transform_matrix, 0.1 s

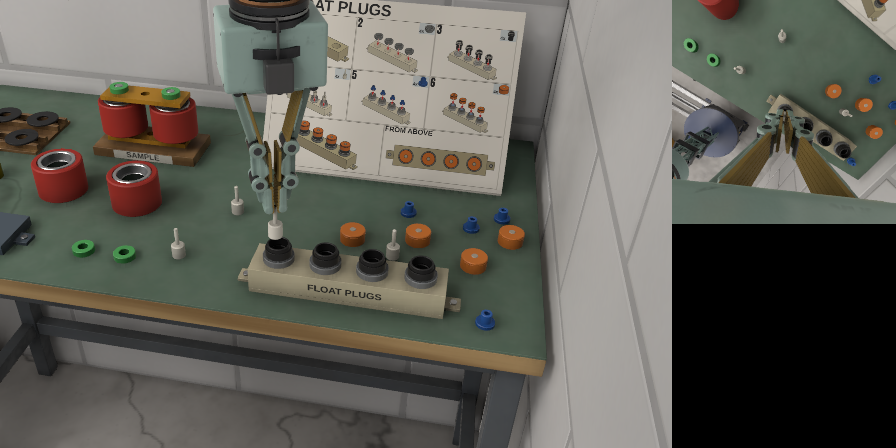R 698 -356 145, 0 1 -100, 42 -91 -1, 4. Base. Camera -65 -571 661, 80 14 -58, 18 -98 2
matrix: 0.906 0.424 -0.003 0.698 0.424 -0.906 0.013 -0.356 0.003 -0.013 -1.000 0.145; gripper: 0.004
base: 0.000 0.000 0.000

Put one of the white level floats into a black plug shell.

matrix: 0.906 0.424 0.001 0.698 0.424 -0.906 -0.001 -0.359 0.000 0.002 -1.000 0.138; gripper: 0.000
